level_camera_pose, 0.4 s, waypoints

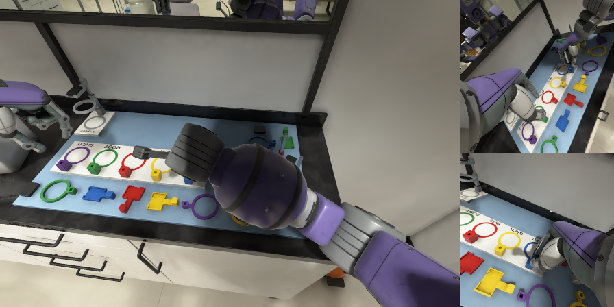R -104 416 316, -27 96 3, 12 0 99, 2, tips 16 34 124, 17 58 125, 6 45 63, -10 43 56. L -334 281 281, 0 100 0, -63 0 -78, 17, tips 15 -24 124, 15 -69 126, 6 -44 74, -10 -41 66. Base. Head 6 49. Camera 496, 0 75 66, 100 0 0
R474604329473596503512500599002t500500500i500500500m500500500r500500500 L416570320500600500437500422017t500500500i500500500m500500500r500500500 B500500500 E500500

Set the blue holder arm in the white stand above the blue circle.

R474606329473596503512500599000t503512496i502489496r500499501 E500499
